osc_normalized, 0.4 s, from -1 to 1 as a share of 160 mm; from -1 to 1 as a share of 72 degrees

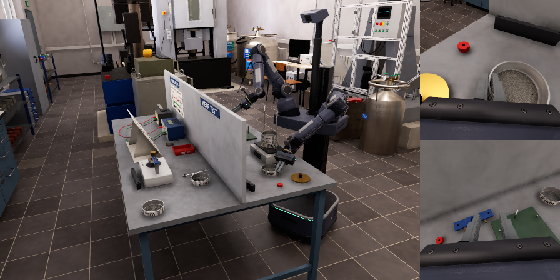R 432 -381 250, 53 -63 -58, -77 -64 0, 35. L 677 115 31, 85 0 -53, 0 -100 0, 6. Base. Camera 2119 878 848, -70 -62 -36, -65 76 -4

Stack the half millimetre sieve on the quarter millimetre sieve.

[0.000, 0.000, 0.000, 0.000, 0.000, 0.000, 0.36, -0.279, 0.075, 0.386, 0.002, -0.006, 0.007, 1.00, 0.000, 0.000, 0.000]
